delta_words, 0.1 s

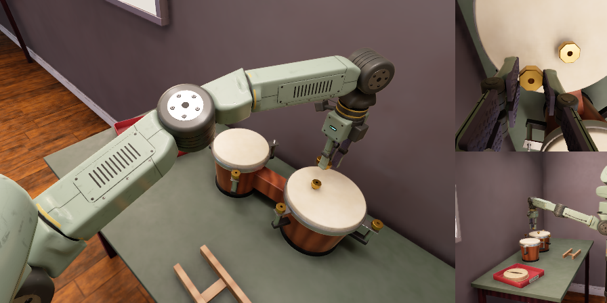R 291 467 493, 0 100 0, -82 0 -57, 24. Base. Camera 697, 4 68 74, 100 -7 0

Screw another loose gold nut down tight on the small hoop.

R left 29 away 43 ccw 21 close 6 B500500500
